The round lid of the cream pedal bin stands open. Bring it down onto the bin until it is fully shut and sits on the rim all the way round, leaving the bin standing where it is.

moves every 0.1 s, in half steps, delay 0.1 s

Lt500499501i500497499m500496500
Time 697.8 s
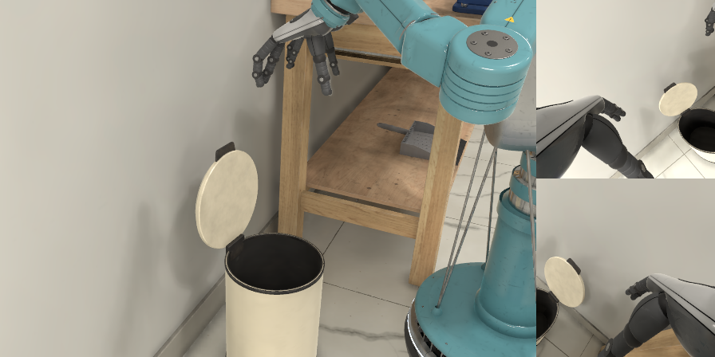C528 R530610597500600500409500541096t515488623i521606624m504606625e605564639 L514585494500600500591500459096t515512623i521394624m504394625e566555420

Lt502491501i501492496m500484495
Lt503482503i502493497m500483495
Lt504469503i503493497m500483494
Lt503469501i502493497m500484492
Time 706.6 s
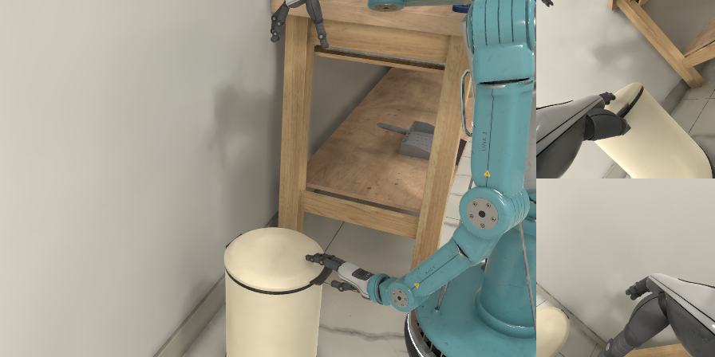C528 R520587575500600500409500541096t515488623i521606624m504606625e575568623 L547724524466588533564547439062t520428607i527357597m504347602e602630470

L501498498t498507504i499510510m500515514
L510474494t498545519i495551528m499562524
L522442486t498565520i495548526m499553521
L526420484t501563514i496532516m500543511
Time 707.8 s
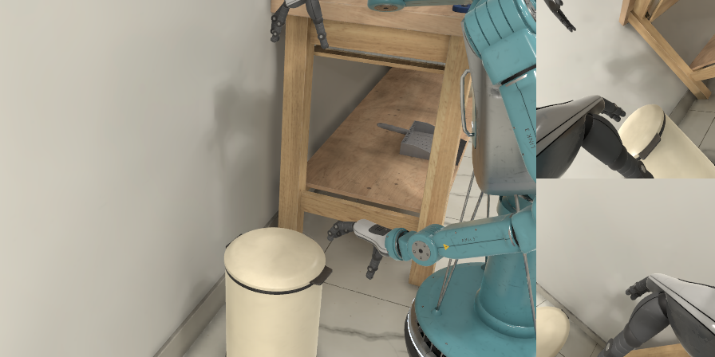C528 R520587575500600500409500541096t515488623i521606624m504606625e575568623 L552692521466588533564547439096t515512623i521395624m504394625e622617449

hold
hold
hold
hold
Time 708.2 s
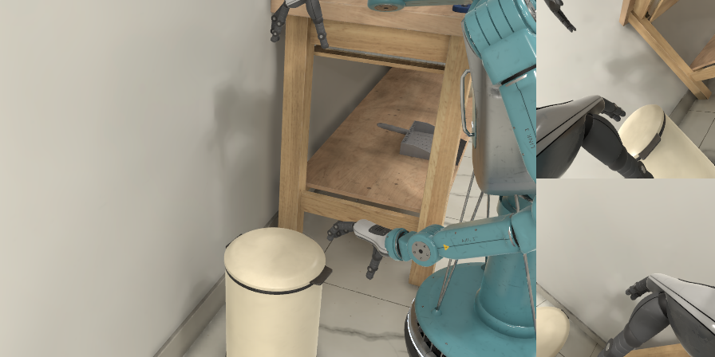C528 R520587575500600500409500541096t515488623i521606624m504606625e575568623 L552692521466588533564547439096t515512623i521395624m504394625e622617450

hold
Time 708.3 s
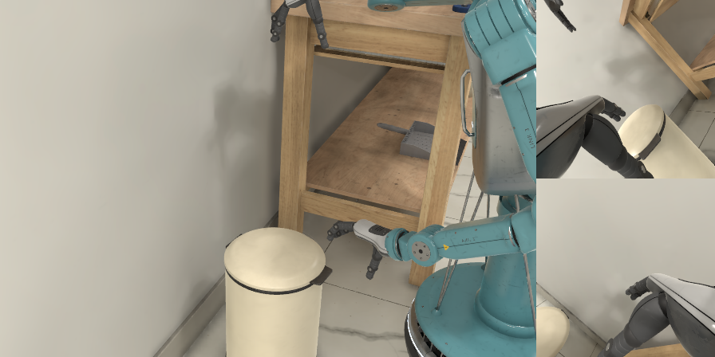C528 R520587575500600500409500541096t515488623i521606624m504606625e575568623 L552692521466588533564547439096t515512623i521395624m504394625e622617450

hold
hold
hold
hold
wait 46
done
